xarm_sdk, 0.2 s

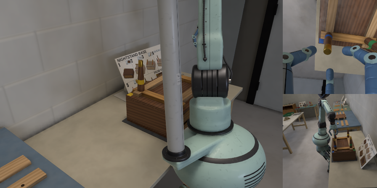R 287 -323 392, 0 -2 -100, 100 -9 0, 60, tips 0 -39 146, 32 19 146, -32 19 146. Base. Camera -530 626 752, 73 -50 -47, -57 -82 -1
arm.set_servo_cartesian([287.0, -323.3, 391.6, 179.8, 0.9, 84.6])
arm.set_gripper_position(358)
arm.move_thumb(0.0, -39.2, 146.4)
arm.move_index(32.0, 18.7, 146.0)
arm.move_middle(-32.5, 18.8, 146.2)
base.move(0.0, 0.0, 0.0)

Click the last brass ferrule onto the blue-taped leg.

arm.set_servo_cartesian([295.9, -298.3, 419.4, 179.9, 0.7, 84.7])
arm.set_gripper_position(357)
arm.move_thumb(0.0, -38.0, 146.7)
arm.move_index(32.3, 19.3, 146.2)
arm.move_middle(-32.9, 19.1, 146.2)
base.move(0.0, -0.1, 0.0)
